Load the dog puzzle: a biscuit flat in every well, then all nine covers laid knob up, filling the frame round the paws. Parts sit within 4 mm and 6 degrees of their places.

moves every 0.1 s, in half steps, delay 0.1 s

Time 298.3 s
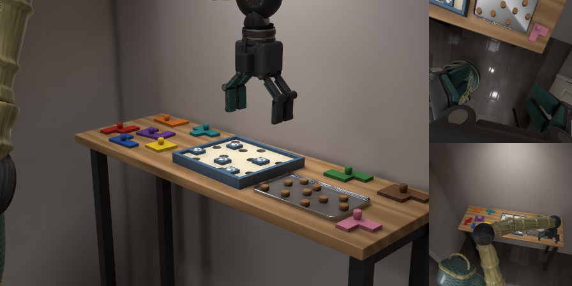C519 R522586545499600500568500427112e410490570

hold
Re499494485
Re499484464
Re498476449
Re499480453
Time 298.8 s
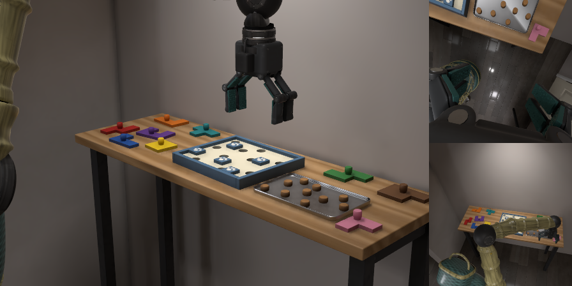C519 R522586545499600500568500427112e410488566

hold
hold
hold
hold
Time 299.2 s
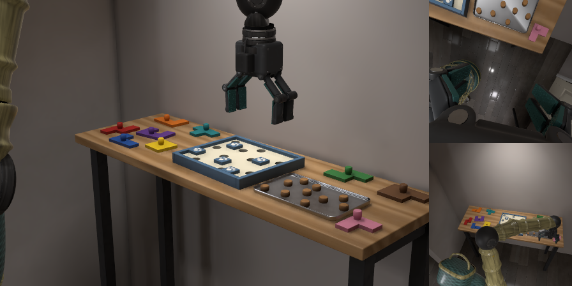C519 R522586545499600500568500427112e410486560

hold
B507500507
B521500521
R503502509 B532501532
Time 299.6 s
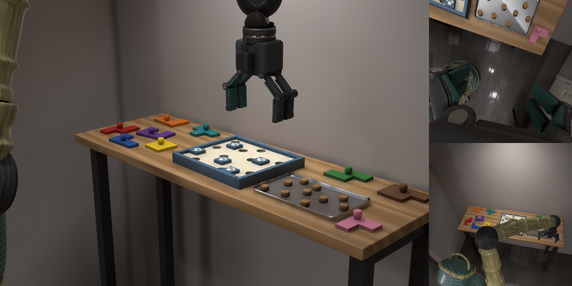C519 R523586548500600501569501428112e411486562

B535501535
B527501526
R494494492
R495496490
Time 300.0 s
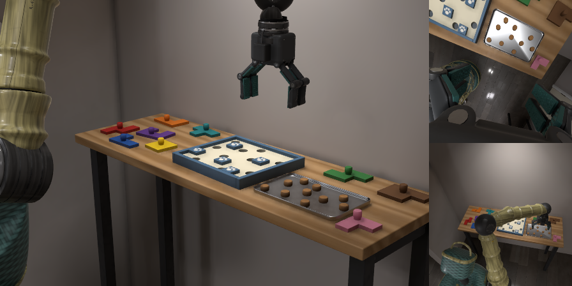C519 R532586576499600499575500434112e418486578

hold
hold
hold
hold
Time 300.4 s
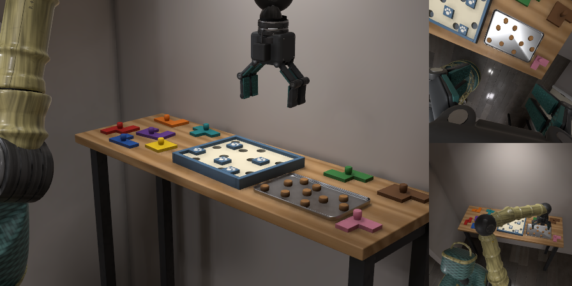C519 R532586575499600500575501434112e418486578

hold
hold
hold
hold
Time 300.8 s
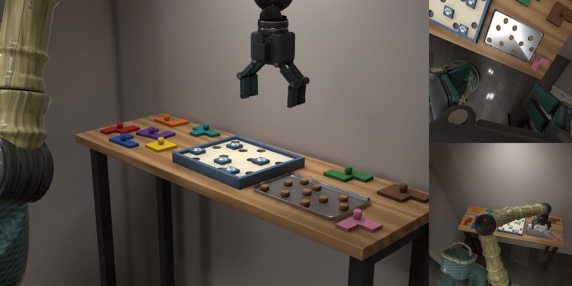C519 R531586574499600500575500434112e418486578

R501510504500500500460
R504526512501500498460
R511552525501502498460
R516574535500504500460
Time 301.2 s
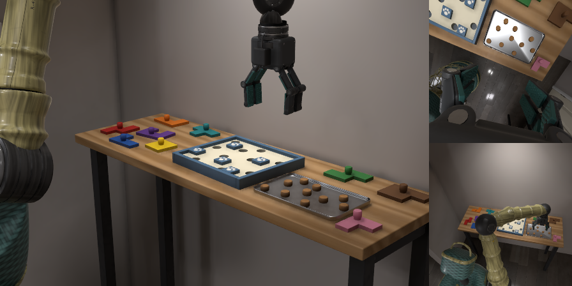C519 R532590576500600500575500434081e420486579

R519590540500502500461e548526539
R520596542500502500500
R519598544501504498500
R521596545501504498500
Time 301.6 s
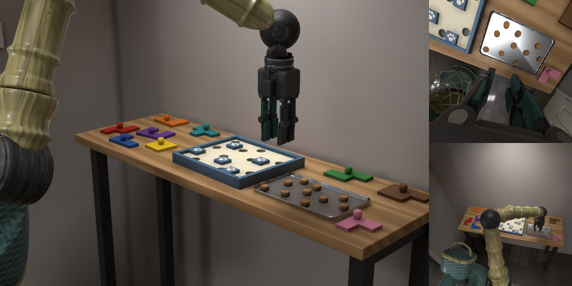C519 R536610585499600500574500432032e430491586

R520592542e553536538
R517582537501502498500
R510560528
R506534515
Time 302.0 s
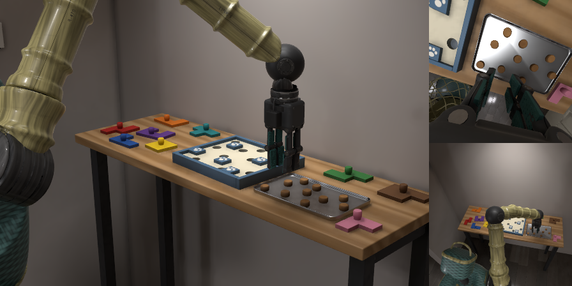C519 R540629593500600500572500431032e442499594

R502514507
hold
hold
hold
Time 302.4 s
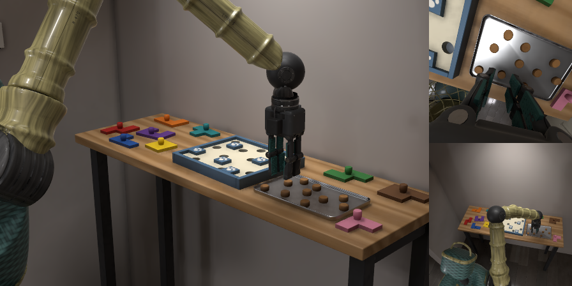C519 R541632595500600500572500431032e444501595

hold
hold
R500512500
R502524501
R504530499
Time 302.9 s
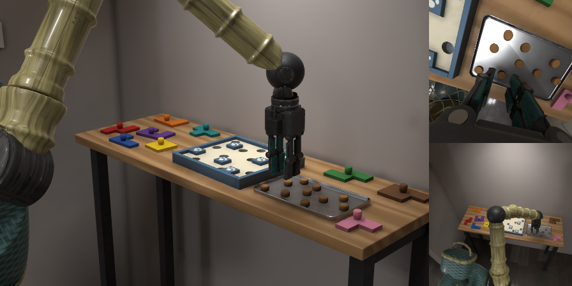C519 R541633595500600500572500431032e445501595

R504530499
R501532498e518516510
R500534500e517516512
R499526502e515510505
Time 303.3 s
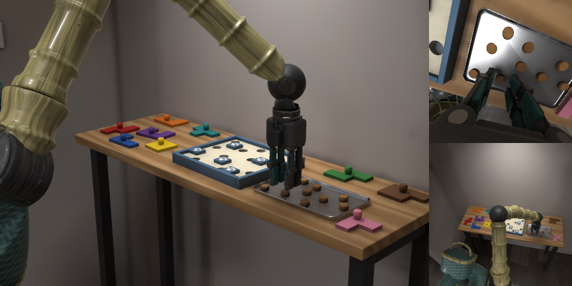C519 R542640594500600500572500431032e449504596

R500516500e510506501
R498508499e506504502
R497504501e502502501
hold
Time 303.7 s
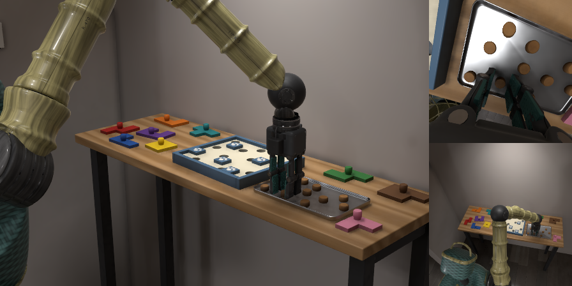C519 R542644594500600500572500431032e452505597

R500500500
R500498500500500500484
hold
hold
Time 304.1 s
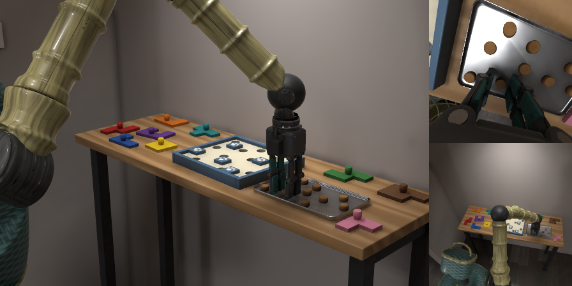C519 R541645594500600500572500431029e452505597

R500500500500500500495
R500498500
R500490500
R497480501
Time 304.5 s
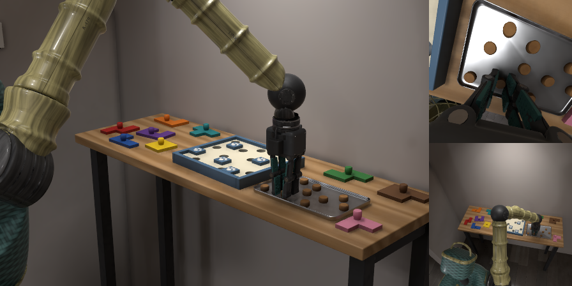C519 R542645594500600500572500431019e452505597

R494464506
R489456513
R477462532
R462478553
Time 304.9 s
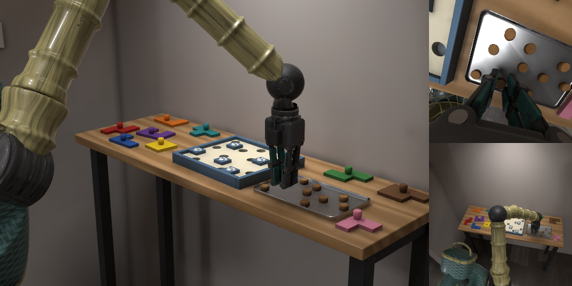C519 R541638596500600500572500431019e447503596

R448490574e440506541
R441496584e438508541
R441500584e454494512
R448500574e475484487
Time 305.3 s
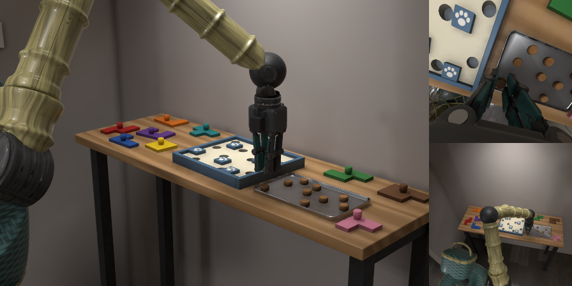C519 R530635611500600500572500431019e434503604

R464500551e490482478
R477500532e496490486
R489498515e498494493
R496498505e501498498
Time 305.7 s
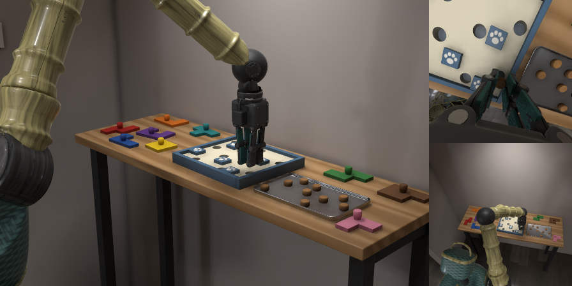C519 R522635622500600500572500431019e430501602

Re503500499
hold
R500502500
R503512499
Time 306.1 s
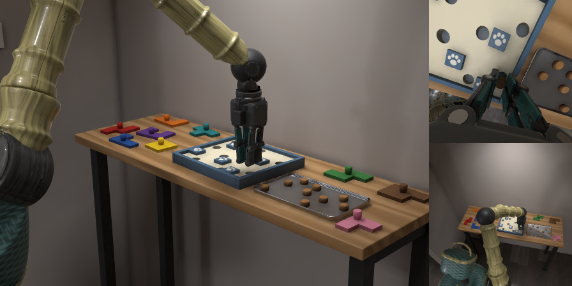C519 R521635623500600500572500431019e430500602

R505524497
R504522499
R500512500
R498504499
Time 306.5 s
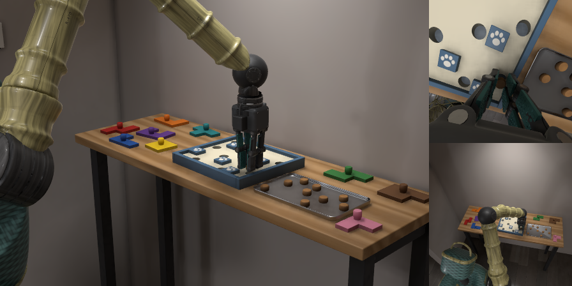C519 R522639623500600500572500431019e433502602

R500502500500500500513
hold
R500500500
hold
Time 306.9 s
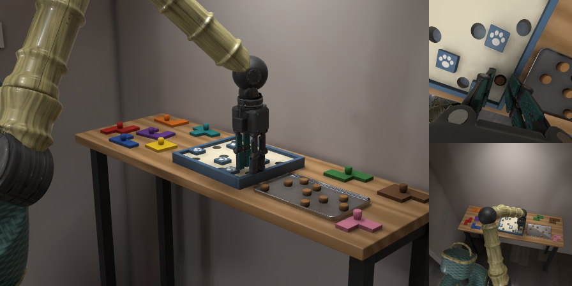C519 R522639623500600500572500431032e433502602

hold
R500492500
R503484499500502500500
R513480492500504500500
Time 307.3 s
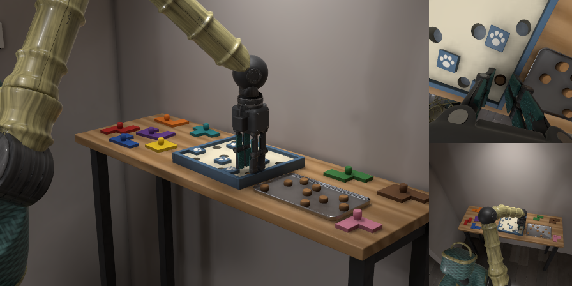C519 R522638623500600500572500431032e433502602

R530482485500506500500
R553490473500510500500
R571496462500514500500e550514495
R574500459500514500500
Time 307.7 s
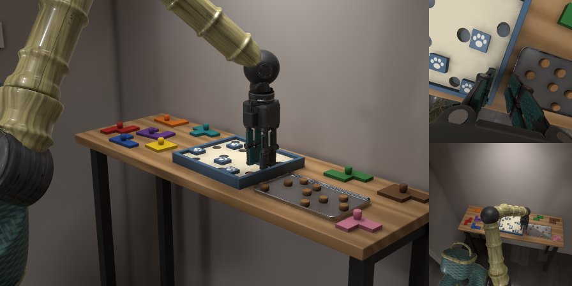C519 R531635618500600500567500426032e437502600

R569500464500514500500
R550500474499510497500
R530500485499506497500
R513500494
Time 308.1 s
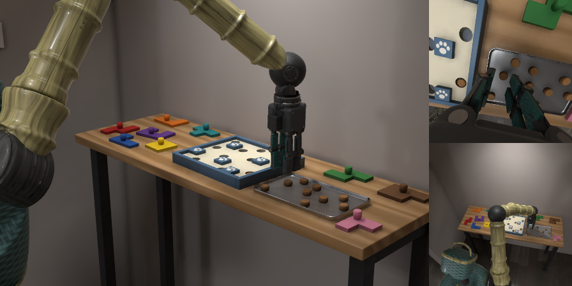C519 R544636611500600500561500421032e447505599

hold
hold
hold
hold
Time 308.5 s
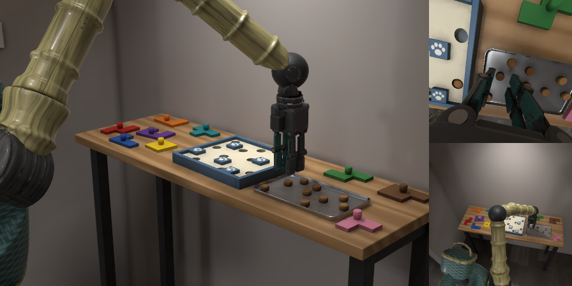C519 R545636611500600500560500420032e449505599

hold
R497526501
R497550501e522518511
R499546502e519518513
R500524500e511510506
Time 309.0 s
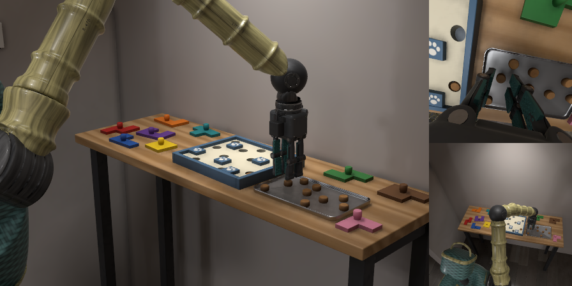C519 R545641611500600500560500420032e451507600

R498506499e506502502
R498502499e502500501
hold
hold
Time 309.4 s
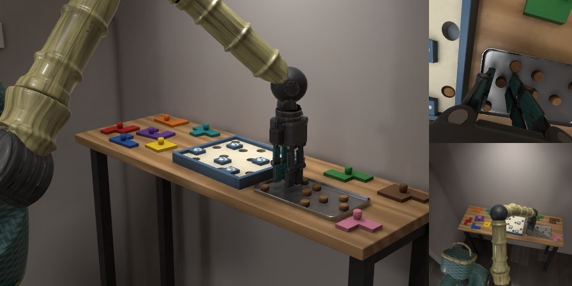C519 R545644611500600500560500420032e453508601

R500498500500500500484
hold
hold
hold
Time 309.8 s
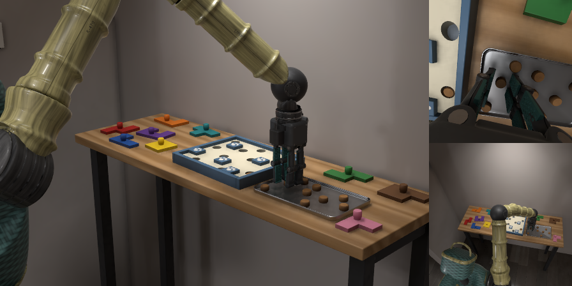C519 R545644611500600500560500420032e453509601

hold
hold
R498498499500500500495
hold
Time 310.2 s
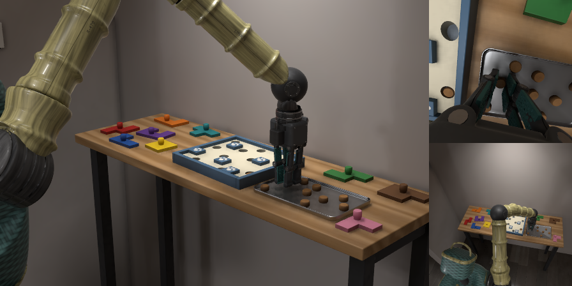C519 R545644611500600500560500420019e453509601

hold
R499492502
R499482502
R499468504
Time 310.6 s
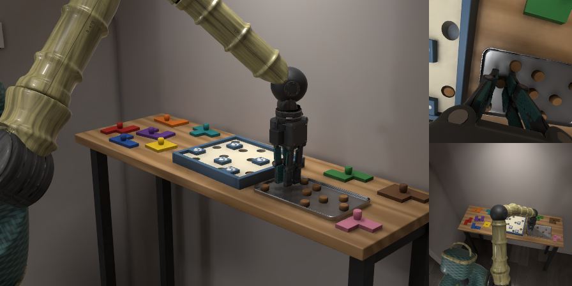C519 R545644611500600500560500420019e452508601

R499458510
R499460529
R496472551
R493486573e477518537
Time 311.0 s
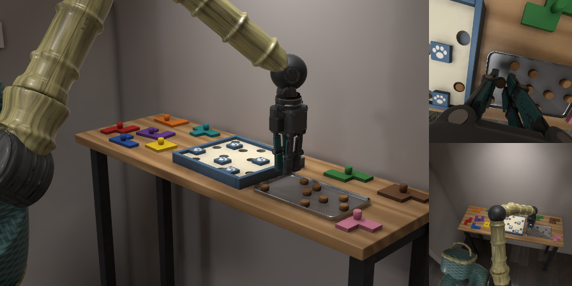C519 R545636614500600500560500420019e448506600

R493494590e481526544
R492500588e487526540
R493502578e489522532
R496500556e493516521
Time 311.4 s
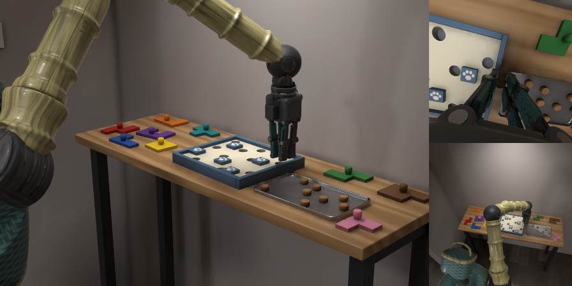C519 R543634632500600499560499420019e444511609

R497498535e496508511
R499498516e499502504
hold
hold
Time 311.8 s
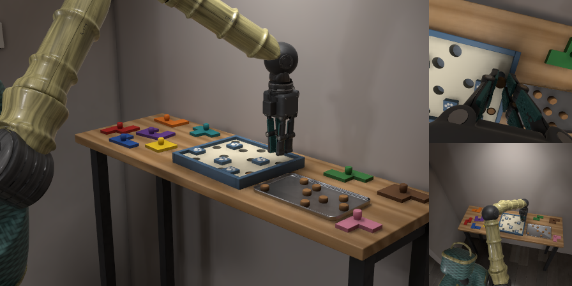C519 R543634640500600499560500420019e443513613

hold
R498516499
R498528499
R500526500
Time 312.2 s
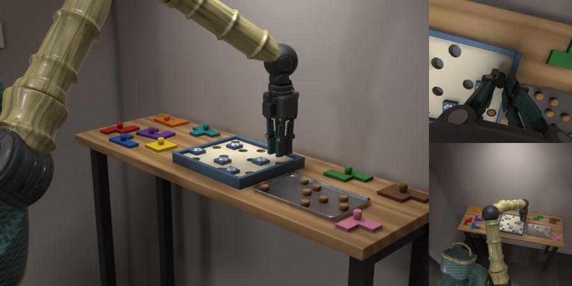C519 R543637640500600500560500420019e444514613

R500514500
R498506499
R498502499500500500513
hold
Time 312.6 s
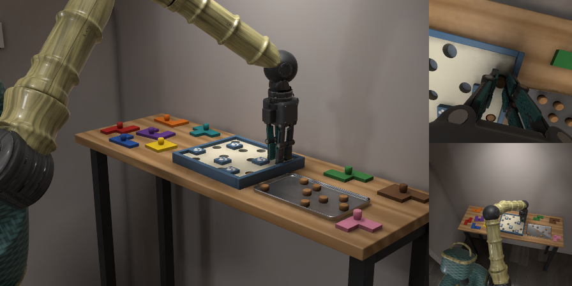C519 R543639640500600500560500420019e445515613

hold
hold
hold
R500492500
R501482496
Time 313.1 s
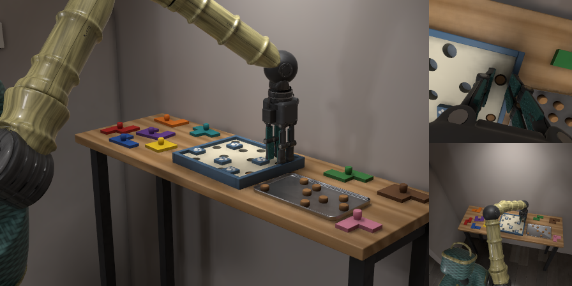C519 R543639640500600500560500420032e445515613

R508478482
R519482462
R533490437e523488474
R541496419e534488467
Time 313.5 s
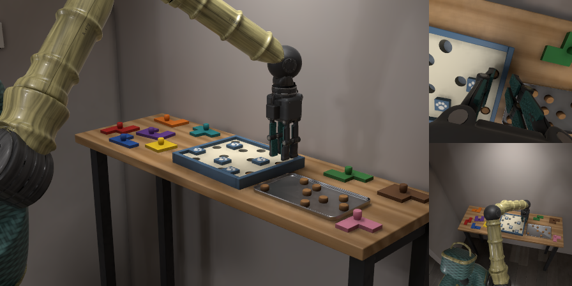C519 R546636634500600500560500420032e446513610

R546500406e543488457
R549500402e547490454
R546500410e544492456
R541500421e538494460
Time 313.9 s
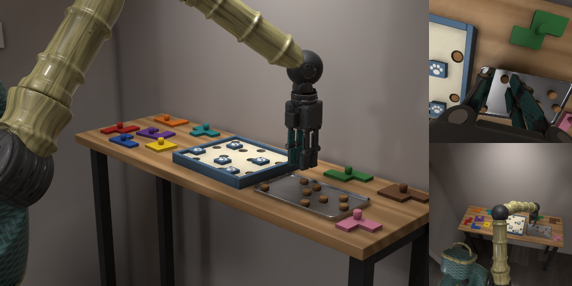C519 R556635614500600500560500420032e455510602

R528500442e526496473
R518498464e516498484
R507498485
hold
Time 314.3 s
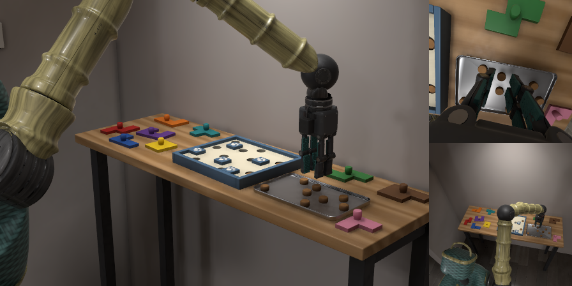C519 R562635603500600500560500420032e462509595

hold
hold
R500526500
R500552500
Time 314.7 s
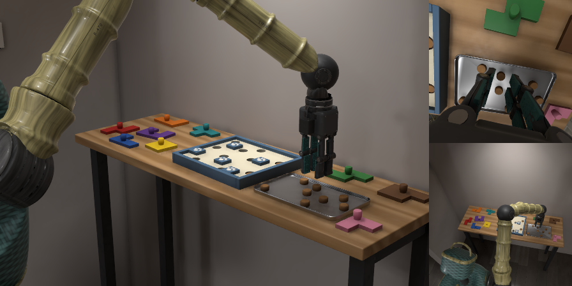C519 R561636603500600500560500420032e462509595

R502548501
R502524501
R498506499
hold
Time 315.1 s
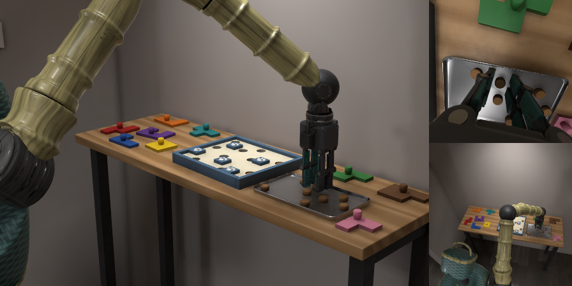C519 R562644603500600500560500420032e466513595

hold
R500500500500500500484
R497500501
hold
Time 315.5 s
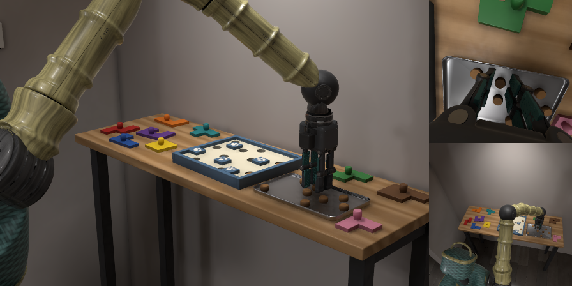C519 R562644603500600500560500420028e466513595

hold
R500498500500500500495
R500490500
R498480499
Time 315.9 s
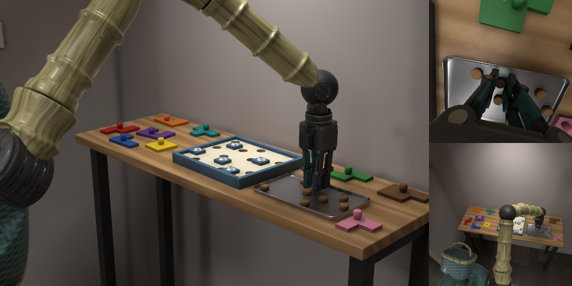C519 R562644603500600500560500420019e466513595

R494464504e479488501
R489454513e469484505
R473460531e461484515
R458476550e454490525
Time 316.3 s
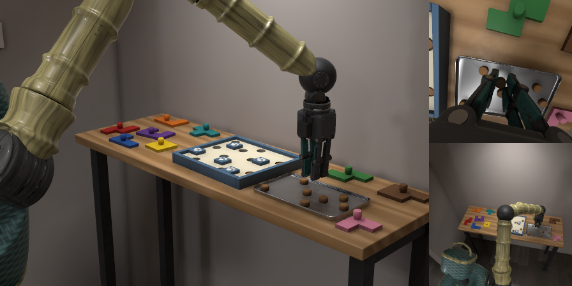C519 R560636605500600500560500420019e462510595

R444490568e445494534
R434496579e441498539
R430498584e438500541
R428500584e439502539
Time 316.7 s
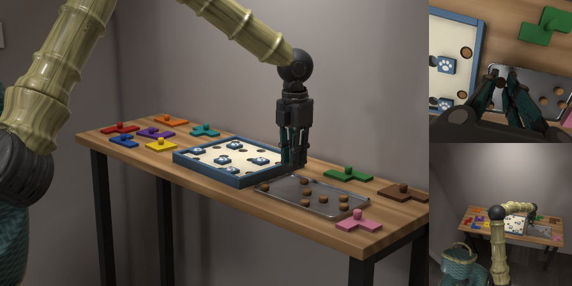C519 R547634620500600499560499420019e450509603

R431500583e449496521
R431500583e463488503
R436500578e477482488
R444498568502500501500e487482483
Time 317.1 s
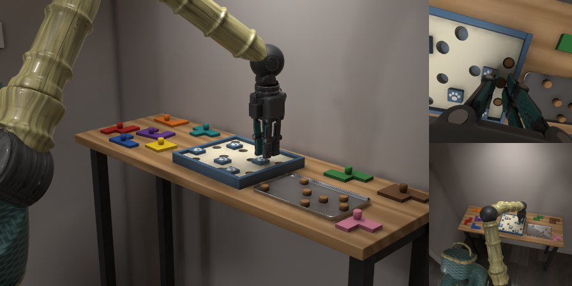C519 R532635638500600499560499420019e438508608

R458498551e498484480
R475498532e500490487
R489500513
hold
